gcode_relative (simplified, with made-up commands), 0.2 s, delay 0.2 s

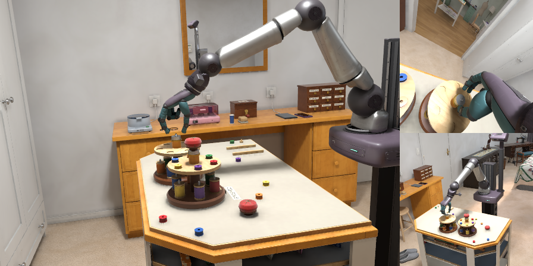R 707 -73 180, 4 -1 -100, 96 -28 4, 38, tips 15 20 125, 23 73 126, 6 74 126, -10 40 66, -22 39 59. Base. Camera 852 1077 432, -19 -96 -23, -98 20 -5

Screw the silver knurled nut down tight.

G91 G1 X0.0 Y0.7 Z-0.6 A0.0 B0.0 C0.0 S38.0
